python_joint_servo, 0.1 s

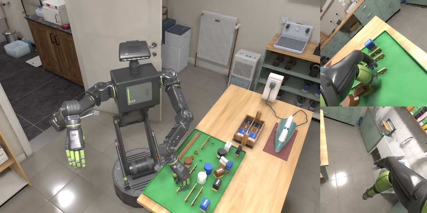R joints 85 56 -39 89 62 -105 26, 520 -399 350, 0 0 -100, 99 -16 0, 96, tips 15 -12 123, 21 106 124, 4 106 125, -13 107 122, -28 104 102. L joints 71 0 -64 53 24 -91 79, 649 39 71, -1 -1 -100, -83 -56 1, 15, tips 15 -32 124, 24 -62 126, 6 -62 125, -10 -40 66, -21 -40 59. Torso joints 434. Base. Camera 1335 -339 1256, -72 28 -64, 36 93 0
right.servo_j([1.492, 0.984, -0.681, 1.560, 1.084, -1.839, 0.462])
right.gripper.move(0.096)
right.move_thumb(0.015, -0.012, 0.123)
right.move_index(0.021, 0.106, 0.124)
right.move_middle(0.004, 0.106, 0.125)
right.move_ring(-0.013, 0.107, 0.122)
right.move_little(-0.028, 0.104, 0.102)
left.servo_j([1.244, -0.008, -1.124, 0.933, 0.411, -1.597, 1.374])
left.gripper.move(0.015)
left.move_thumb(0.015, -0.032, 0.124)
left.move_index(0.024, -0.062, 0.126)
left.move_middle(0.006, -0.062, 0.125)
left.move_ring(-0.010, -0.040, 0.066)
left.move_little(-0.021, -0.040, 0.059)
torso.move(0.434)
base.move(0.000, 0.000, 0.000)

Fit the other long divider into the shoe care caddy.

left.servo_j([1.226, -0.002, -1.128, 0.934, 0.403, -1.582, 1.380])
